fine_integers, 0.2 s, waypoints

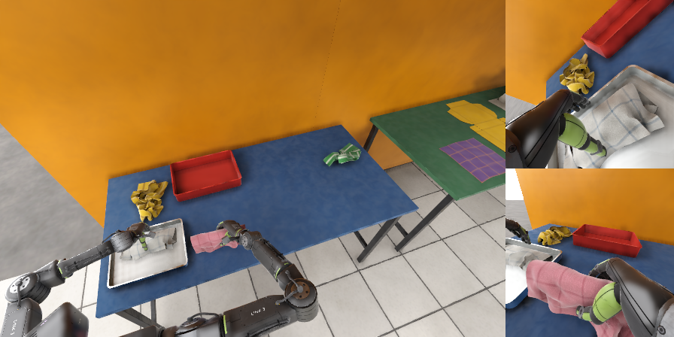R 439 -354 890, 13 53 -83, 99 -2 14, 39, tips 16 12 124, 21 74 126, 4 58 125, -12 57 121, -28 67 109. L 549 -20 860, 1 -1 -100, -100 9 -1, 87, tips 15 2 126, 21 -99 126, 4 -99 126, -13 -99 122, -28 -98 106. Base. Camera -91 -360 1909, 64 -19 -74, -30 -95 -2
43899,-35411,88976,-19317,-19658,-7104,3930,1559,1152,12433,2103,7408,12605,365,5755,12547,-1213,5661,12071,-2762,6733,10891,54880,-2009,86050,21201,-23166,153,8666,1479,243,12572,2089,-9906,12617,413,-9941,12560,-1270,-9878,12177,-2815,-9836,10552,0,0,0

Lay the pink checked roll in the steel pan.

43908,-35406,89054,-19313,-19646,-7108,2460,1662,3761,12028,2055,5747,12279,394,5001,12242,-1216,5739,12074,-2764,6667,10891,54842,-2039,86692,21192,-23169,146,9331,1511,748,12468,2084,-10117,12569,413,-10074,12556,-1265,-10144,12164,-2815,-10136,10447,3,-3,0
